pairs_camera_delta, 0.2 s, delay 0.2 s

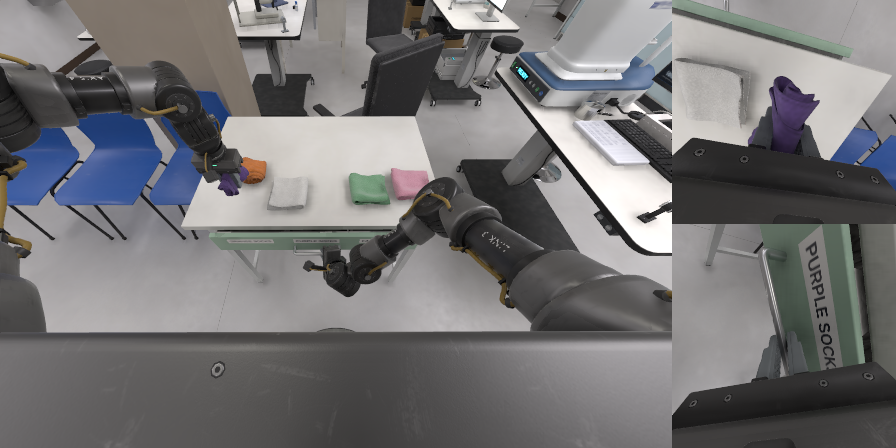R -44 105 803, -31 -23 92, 0 -97 -24, 11. L -312 -122 679, 0 46 89, -100 1 0, 24. Base. Camera 1435, 0 -53 -85

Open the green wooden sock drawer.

R: position x=-1 y=+37 z=-25 rotation rx=+0.0 ry=-0.2 rz=+0.4 grip=-11 | L: position x=+0 y=+0 z=-1 rotation rx=+0.1 ry=+0.0 rz=+0.0 grip=-4 | base forward=+0 left=+0 turn_left=+0.0
